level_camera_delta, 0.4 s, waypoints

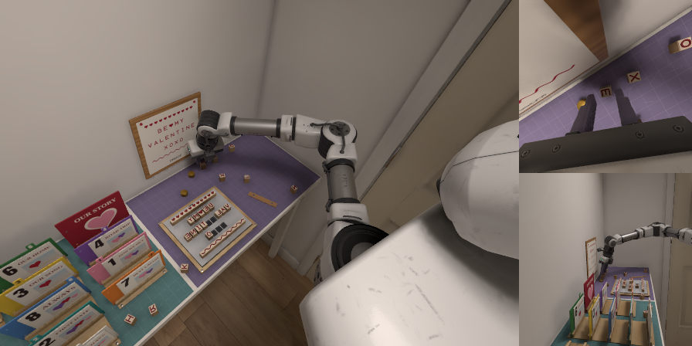R -106 725 667, -13 96 25, 89 0 46, 32. Base. Camera 780, 10 75 65, 99 -14 0

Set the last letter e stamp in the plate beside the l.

R499524503501499500500 B500500500
